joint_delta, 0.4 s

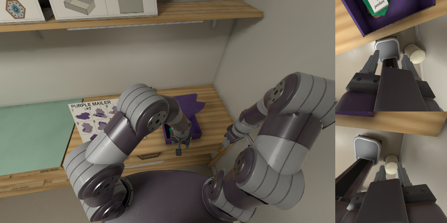R joints 29 7 29 120 0 24 -54, 306 -324 184, -1 0 -100, 43 -90 -1, 35. L joints -46 17 33 104 -1 20 26, 314 -72 153, 7 -7 -100, -35 -94 4, 65. Torso joints 774. Base. Head 0 52. Camera 17 -2 823, 61 0 -79, 0 -100 0

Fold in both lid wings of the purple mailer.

R438530480447498527475500 L587501477480509548318470 B500500500
